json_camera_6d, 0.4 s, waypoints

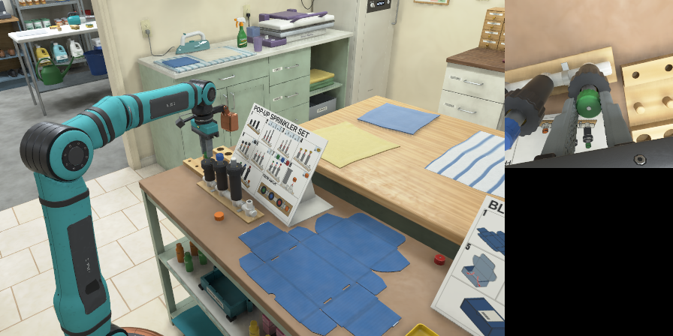R -163 -57 1429, 4 87 49, -61 -37 70, 26. Base. Camera 793, -4 -87 -49
{"arm": {"position": [-0.163, -0.057, 1.429], "rotation": [-0.792, 0.328, -0.515, -0.609, -0.369, 0.702], "gripper": 0.026}, "base": [0.000, 0.000, 0.000]}

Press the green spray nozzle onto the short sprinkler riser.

{"arm": {"position": [-0.163, -0.060, 1.427], "rotation": [-0.792, 0.328, -0.515, -0.609, -0.368, 0.703], "gripper": 0.043}, "base": [0.000, 0.000, 0.000]}
